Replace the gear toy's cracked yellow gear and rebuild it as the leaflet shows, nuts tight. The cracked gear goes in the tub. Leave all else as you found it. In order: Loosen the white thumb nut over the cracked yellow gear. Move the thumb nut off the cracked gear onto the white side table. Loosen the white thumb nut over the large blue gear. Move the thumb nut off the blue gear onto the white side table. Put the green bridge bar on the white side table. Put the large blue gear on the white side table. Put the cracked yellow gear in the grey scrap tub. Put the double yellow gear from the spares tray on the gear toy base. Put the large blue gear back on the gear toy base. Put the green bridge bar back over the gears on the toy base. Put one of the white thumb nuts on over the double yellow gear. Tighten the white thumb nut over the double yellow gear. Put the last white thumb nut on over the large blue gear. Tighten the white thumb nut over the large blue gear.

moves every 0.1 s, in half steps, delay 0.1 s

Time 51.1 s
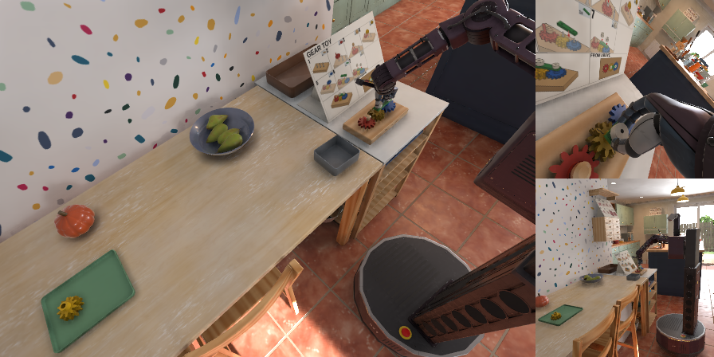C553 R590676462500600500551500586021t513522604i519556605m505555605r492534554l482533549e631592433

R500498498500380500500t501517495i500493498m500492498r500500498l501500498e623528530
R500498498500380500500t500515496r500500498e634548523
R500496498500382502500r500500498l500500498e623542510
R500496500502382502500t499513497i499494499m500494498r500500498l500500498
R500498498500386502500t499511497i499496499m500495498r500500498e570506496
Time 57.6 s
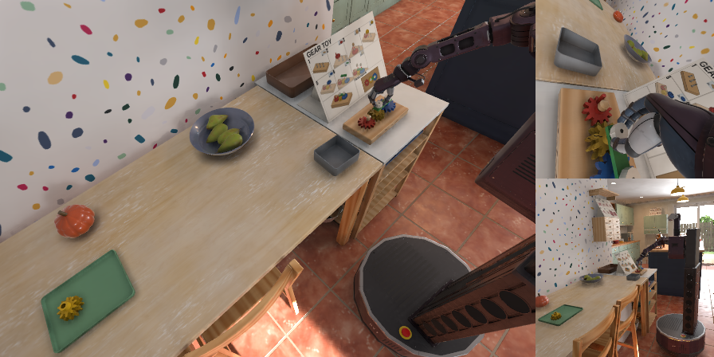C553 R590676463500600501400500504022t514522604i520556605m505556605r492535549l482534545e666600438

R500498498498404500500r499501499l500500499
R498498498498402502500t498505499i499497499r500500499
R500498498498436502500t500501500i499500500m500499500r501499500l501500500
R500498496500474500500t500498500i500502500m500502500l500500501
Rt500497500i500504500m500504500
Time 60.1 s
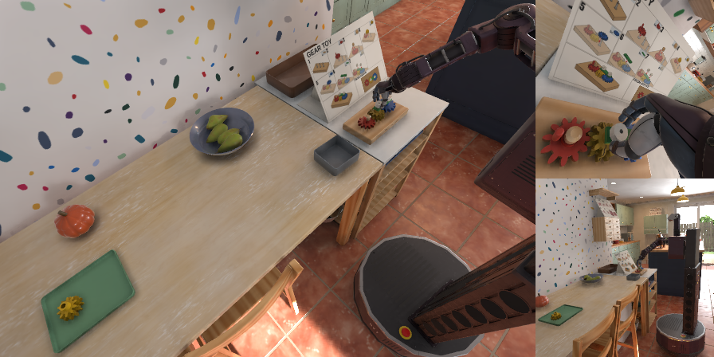C553 R590676463499600500493500600032t513517605i520562605m505562605r492534555l482533550e656601438

R500500496500618498500
R500500496500598498500t499505500i500495500m500495500e389452469
R498494498502556498500
Rt500505500i500495500m500495500e467478487
R502496498500504500500t500504499m500499499
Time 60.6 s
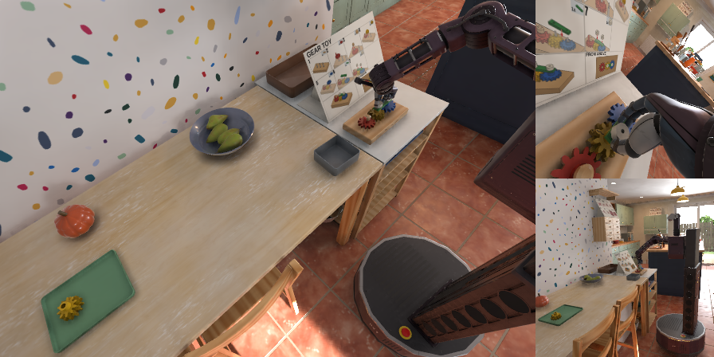C553 R590676462500600500564500577024t512521605i520558605m505558605r492534555l482533550e631595433

R500498498500482500500t501512497i499495499m500495499r500500499l501500498e502480498
R500498498500438500500t502519494i499491497m499492497r500500497
R500498498500400500500e568478519
R502498498500384500500t501517495i499492498l500500498e607506527
R500498498500382500500t500515495i499494498m500494498r500500498e627536526
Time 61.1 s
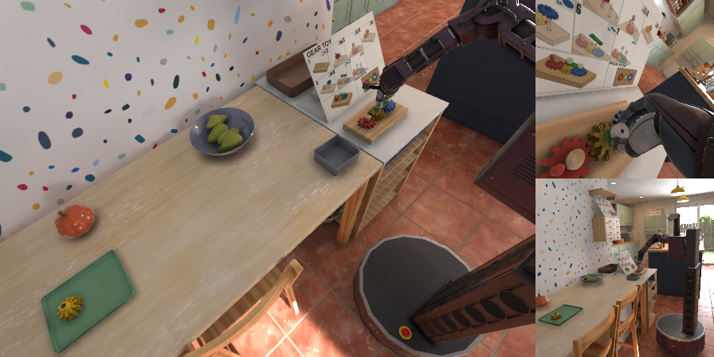C553 R590676462500600500522500598019t514523604i520555605m504555604r492533553l482533548e636591435

R500498498500382500500t499513496m501495498r500500498l500500498e628544516
R500498498500380500500t499512497i499495499m501496499r500500498e615538505
R500498498500378500500t499511497r500500498l501501498
R500498500500394502500r500500498
R500498500500424504500t499509498i499495499r500501498l500501498
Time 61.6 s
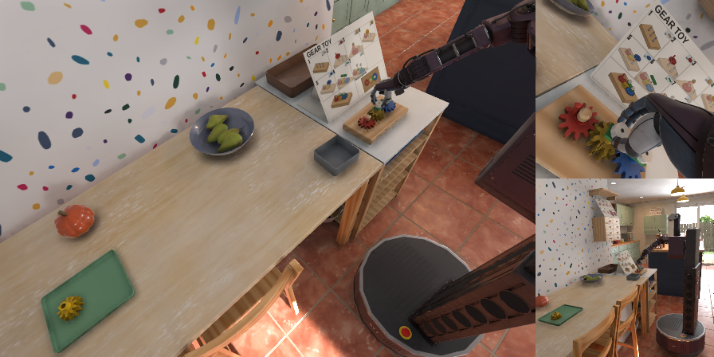C553 R590676462501600499428501569020t513524604i520556605m505556605r492533550l482534545e663598438

R500498498500450504500t500508498m500496499e488468499
R500498498500460502500t500507499i499496499m500497499
R500498500502464500500t500506499i499497499r500501499l500501499e474470498
R498498502502466500500
R498498500502462500500i500498499r500501500
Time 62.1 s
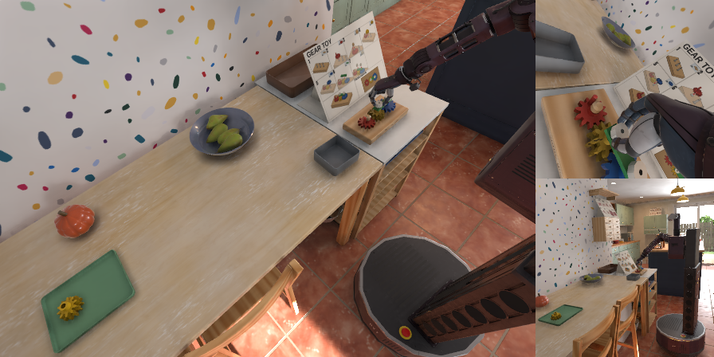C553 R590676462500600500406500533021t512522605i520556605m505556605r492535548l482535543e660589437

R500498500500450500500t500506499m500499500l500499501
R500498500500436500500i500499500r500500501
R500498500500426500500t499507498i499498500m500498499
R500498498500412500500t499506498e462556501
R500500498498398500500
